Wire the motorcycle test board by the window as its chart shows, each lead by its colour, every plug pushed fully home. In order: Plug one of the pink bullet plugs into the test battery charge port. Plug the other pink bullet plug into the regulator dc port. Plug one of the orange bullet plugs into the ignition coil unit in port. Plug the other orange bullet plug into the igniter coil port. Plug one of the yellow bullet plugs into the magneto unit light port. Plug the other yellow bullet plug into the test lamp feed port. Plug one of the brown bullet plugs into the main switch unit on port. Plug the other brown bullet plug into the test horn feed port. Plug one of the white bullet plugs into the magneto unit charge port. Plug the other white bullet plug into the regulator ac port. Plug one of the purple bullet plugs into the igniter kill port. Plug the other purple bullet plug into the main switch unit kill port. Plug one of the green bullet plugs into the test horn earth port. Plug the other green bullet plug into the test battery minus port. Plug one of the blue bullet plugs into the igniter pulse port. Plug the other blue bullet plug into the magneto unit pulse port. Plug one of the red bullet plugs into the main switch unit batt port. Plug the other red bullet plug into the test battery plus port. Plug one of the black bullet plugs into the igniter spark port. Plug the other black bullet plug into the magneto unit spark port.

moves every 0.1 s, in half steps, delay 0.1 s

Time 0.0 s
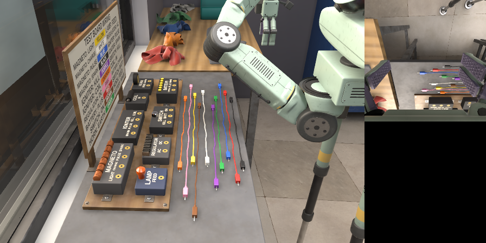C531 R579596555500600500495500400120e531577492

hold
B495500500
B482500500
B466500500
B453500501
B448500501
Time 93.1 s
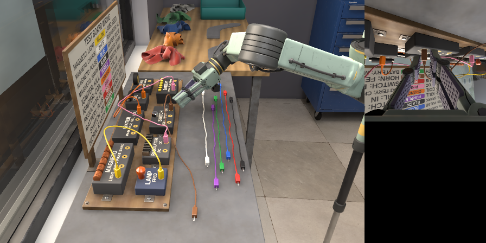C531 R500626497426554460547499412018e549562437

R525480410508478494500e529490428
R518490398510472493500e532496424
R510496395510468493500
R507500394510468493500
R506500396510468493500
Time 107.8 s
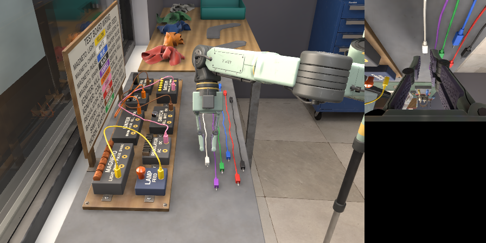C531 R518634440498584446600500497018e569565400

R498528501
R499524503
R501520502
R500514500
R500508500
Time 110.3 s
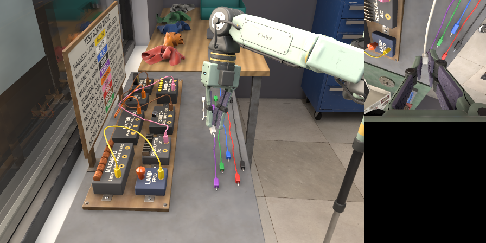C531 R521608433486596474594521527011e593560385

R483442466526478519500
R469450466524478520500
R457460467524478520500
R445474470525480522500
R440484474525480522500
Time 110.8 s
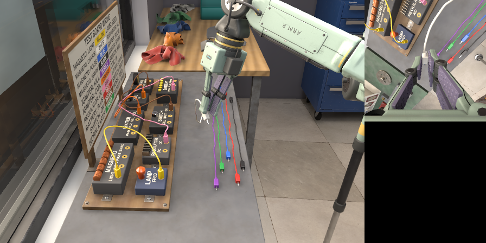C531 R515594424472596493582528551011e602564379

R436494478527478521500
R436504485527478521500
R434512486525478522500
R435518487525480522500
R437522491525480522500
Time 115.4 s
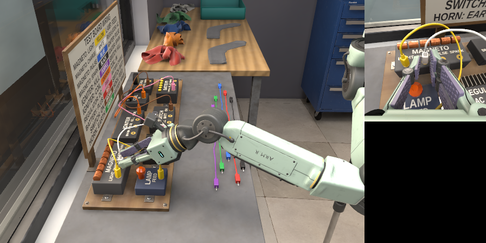C531 R466628417417553518521499598018e599617377

hold
R516484497
R531466497500502500500
R542448510496514500500
R541440528492526497500
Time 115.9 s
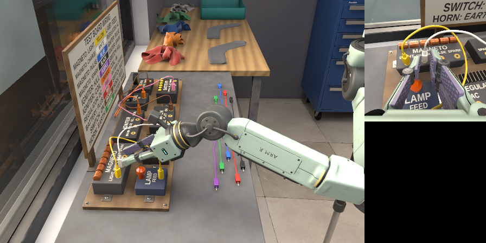C531 R469625417417553519522499598018e602616376

R537448538491534495500
R532462543492538497500
R529474546492538497500
R530476548491538495500
R529478550491540495500
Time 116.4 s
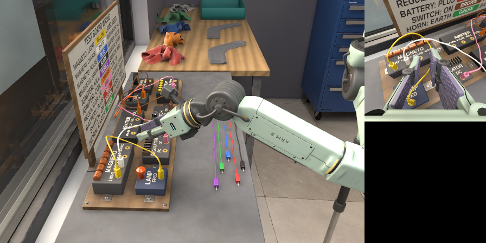C531 R479613426427557537549506587018e603608374

R529482550489540496500
R529486550489538496500
R529488550491538495500
R528490553492538497500
R528494553492538497500
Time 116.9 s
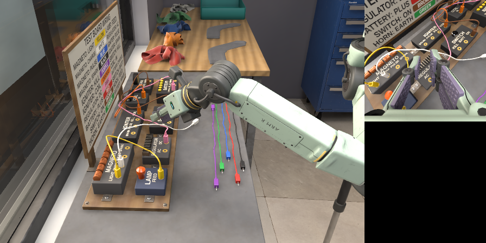C531 R487608440446564555576510564018e597605376

R528496553491538495500
R527496556491538495500
R526500554489538496500
R527504556489540496500
R527506556491538495500
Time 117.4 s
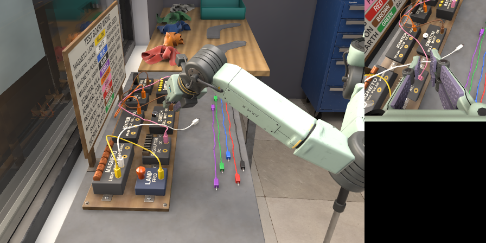C531 R494607454469571564594512532018e587601380

R527510556491538495500
R526514554489538496500
R526516554489538496500
R526520554491538495500
R524524553492538497500
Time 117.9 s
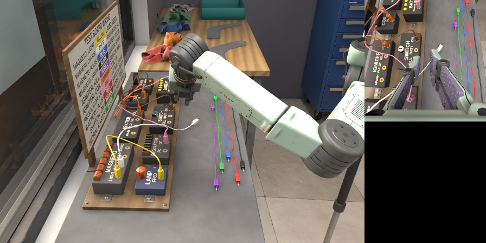C531 R501610469495577563600509496018e575599387

R523530551492538497500
R521536547489538496500
R519542542489536496500
R517548538490536498500
R514558531492532497500
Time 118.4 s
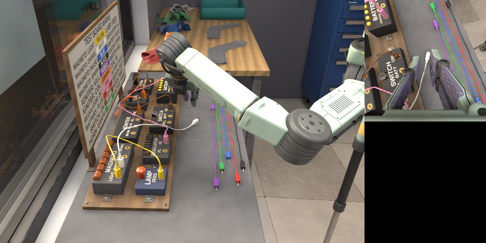C531 R508620483521582552591503458018e561599400

R511566524494524496500
R504558514497514497500
R502540504
R500518500
R500504500
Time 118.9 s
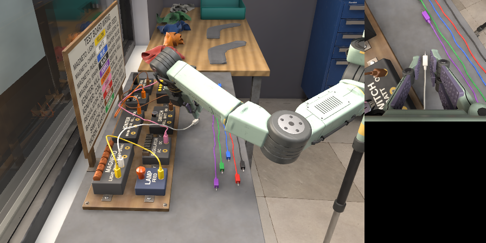C531 R509634487531584545583499445018e559605404

hold
hold
R500512500
R500524500
R500528500
R500526500
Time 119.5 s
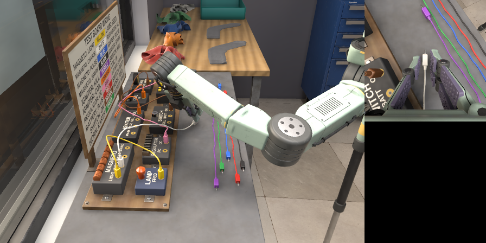C531 R509637487530584546583500445018e559607404

R502520499
R500514500
R500508500
hold
R500502500500500500482
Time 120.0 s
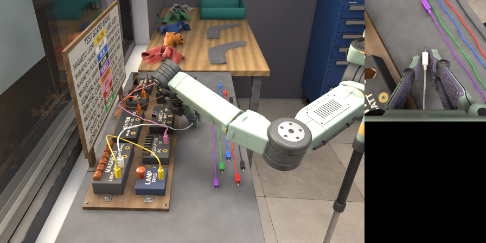C531 R509641487530584546584500445018e559608404

hold
hold
hold
hold
hold
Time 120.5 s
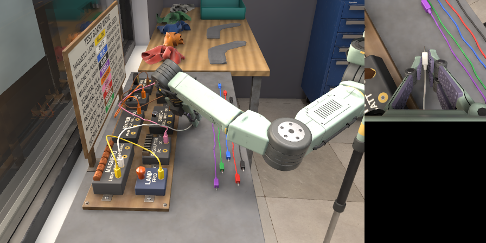C531 R510641487531584546584499445012e559608404

hold
hold
R501480497498500505500
R502460495495504509500
R505448487490508517500
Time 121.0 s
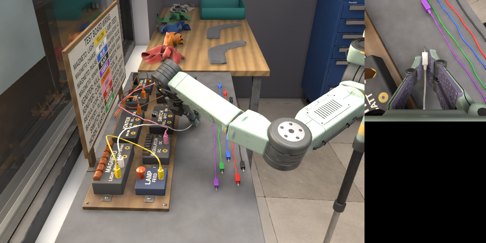C531 R510639487530584545583500445011e559607403

R509452481485514524500
R507458473480516529500
R505464467480516529500
R503470463483514530500
R503474462483516530500
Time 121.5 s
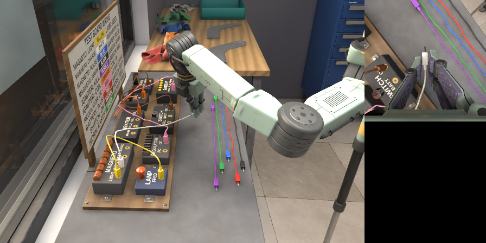C531 R511627480512595528574510434011e563593398

R500478461481516531500
R498482461480514529500
R497484460480514529500
R495486459481516531500
R492490458481516531500
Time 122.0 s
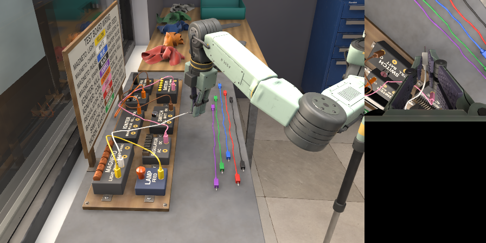C531 R511622471490599512562516423011e569587393

R491492460483516530500
R489494461482514528500
R486494458481514531500
R484496459481516531500
R482498460481516531500
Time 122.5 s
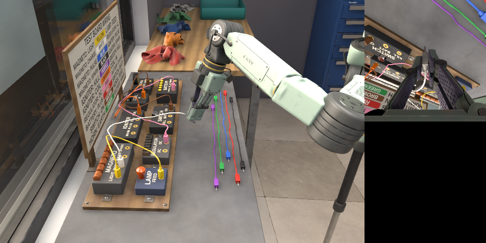C531 R508619458460592497543516411011e580583385

R483500462481514531500
R481502462481514531500
R479502463483516530500
R477504462483516530500
R473506464483516530500
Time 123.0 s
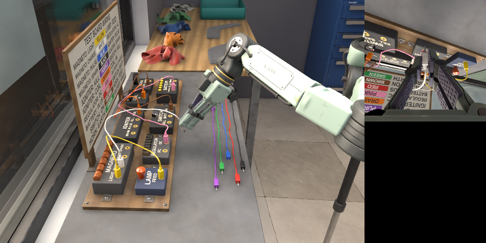C531 R503620449438578490527510404011e589585379

R472508467483514530500e538532481
R466510467483514530500
R461514467485512524500
R470520478491508515500
R485526491
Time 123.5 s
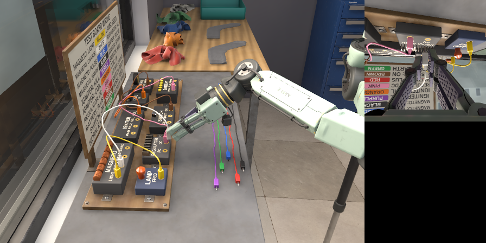C531 R495622440419557489513499401011e599592375

R497518499
hold
hold
hold
hold
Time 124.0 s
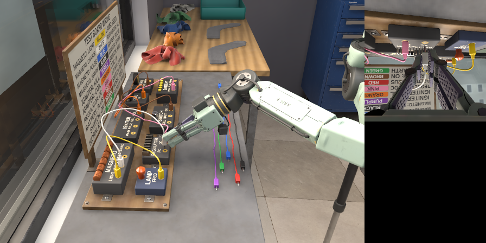C531 R493625439417555490511498401011e600595374

R500504500
R502508499497500499500
R500514500
R500516500
R500518500501500497500
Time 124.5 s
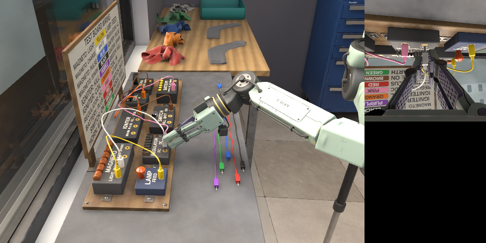C531 R493627439417555489511497401011e599595374

R500522500
R498530501500500496500
R497530499
R497530499
hold
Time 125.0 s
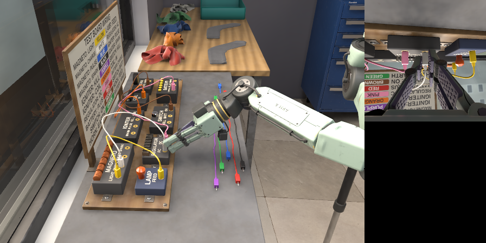C531 R493631439417555489511497401011e599598374

R498520501501498493500
hold
hold
R500514500501500497500
R500506500502500499510
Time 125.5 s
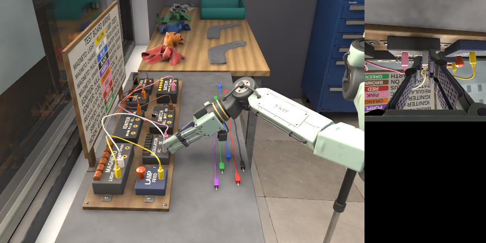C531 R493631439417555489512497401011e599598374

R500504500501500497507
R500498500
hold
hold
hold
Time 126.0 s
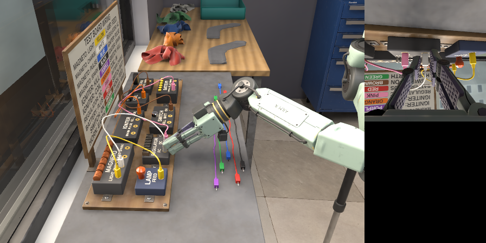C531 R493631439417555489512497401018e599598374

hold
hold
R516484502
R534470502500498500500
R541468499504484498500e502486499
R537476494506472495500
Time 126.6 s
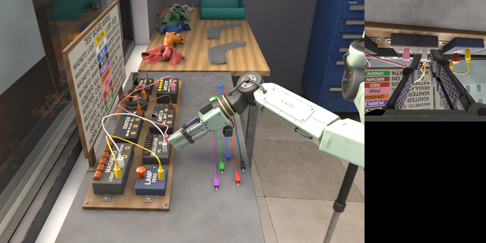C531 R499626439418556486516498401018e601595374

R531484491509464491500
R527488488509462491500
R526494484509462491500
R525498482509462491500
R524498480509460491500e470464516
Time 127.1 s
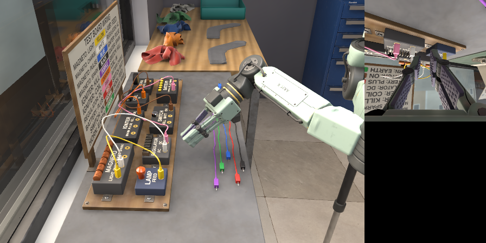C531 R507623435431563466548505412018e593591377

R521500479507462492500e476438520
R522502477507462490500e483424521
R521502479509462491500e486422524
R521502478509462491500e491428524
R520504476509462491500e491450519
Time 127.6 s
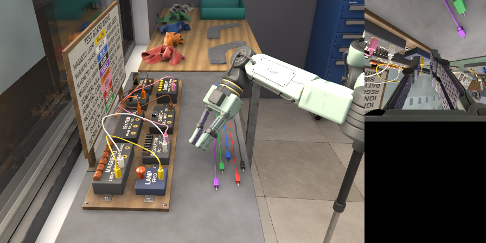C531 R512624430448570451573506432018e589577381

R521506478509462491500e490480511
R520508476511462491500e489494509
R518508477511462491500e494480511
R518508477509464491500e498476510
R517510475507464492500e494490507
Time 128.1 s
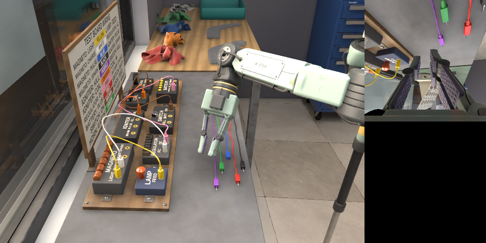C531 R517625424473578444592505462018e587569385

R517512475507462492500e494504501
R517520475509464491500e497496503
R517526475507468492500e503486503
R513530481505478496500e503492501
R506528493
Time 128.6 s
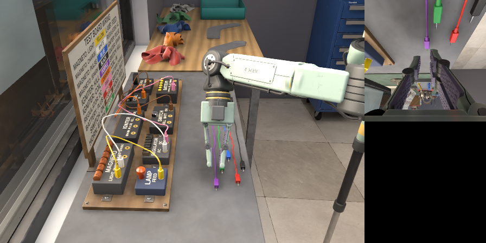C531 R522630417496583445600500493018e586566386

R501518497
hold
hold
hold
R500512500
R500526500
